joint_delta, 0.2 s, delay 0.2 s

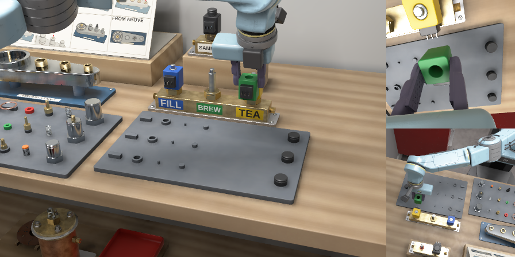R joints 28 73 -61 44 45 93 83, 611 -493 115, 28 1 -96, 3 -100 0, 33. Torso joints 502. Camera -237 -680 496, 82 31 -49, 34 -94 -3

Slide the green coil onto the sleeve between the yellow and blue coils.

R386438488619486477525490
